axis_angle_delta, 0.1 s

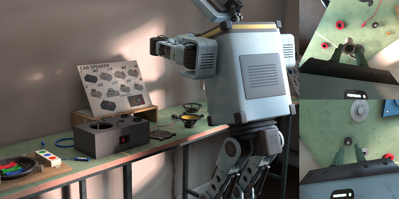R 584 -346 88, 0 0 -100, -93 -36 0, 33. L 388 -51 249, 1 0 -100, 73 68 0, 40. Base. Camera -1323 1177 576, 87 -44 -22, -46 -89 0

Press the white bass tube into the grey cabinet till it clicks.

right position: 0.0 0.1 0.0
left position: -0.2 6.4 1.2; rotation: 0.05 0.10 0.99 4.5; gripper: 3.0
base: 0.0 0.0 0.0
